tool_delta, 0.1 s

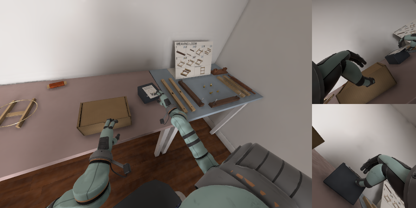R 54 450 473, -47 50 73, -27 -87 42, 26, tips 13 20 105, 18 59 105, 3 58 105. L -121 410 218, 9 66 74, 25 71 -66, 45, tips 13 -10 105, 17 -68 106, 4 -68 105. Base. Camera 532, 8 73 67, 99 -11 0

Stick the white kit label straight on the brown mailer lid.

R500507516500500500500t500500500i500500500m500500500 L500500500500500500501t500500500i500499500m500500500 B500500500
